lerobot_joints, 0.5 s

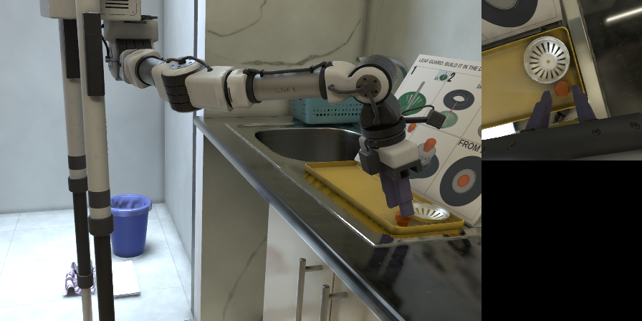R joints 92 85 -71 42 85 -84 -40, 518 -684 898, 32 -8 -94, -22 -98 1, 34. Torso joints 600. Base. Camera -88 -1278 1196, 43 86 -28, 90 -44 4
{"j1.pos": 92.4, "j2.pos": 85.4, "j3.pos": -71.1, "j4.pos": 41.6, "j5.pos": 84.8, "j6.pos": -83.8, "j7.pos": -40.0, "grip.pos": 31, "t1.pos": 600.0, "forward.pos": 0.0, "left.pos": 0.0, "turn_left.pos": 0.0}

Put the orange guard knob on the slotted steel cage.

{"j1.pos": 91.4, "j2.pos": 84.3, "j3.pos": -71.1, "j4.pos": 40.3, "j5.pos": 84.1, "j6.pos": -82.6, "j7.pos": -40.5, "grip.pos": 31, "t1.pos": 600.0, "forward.pos": 0.1, "left.pos": 0.0, "turn_left.pos": 0.0}
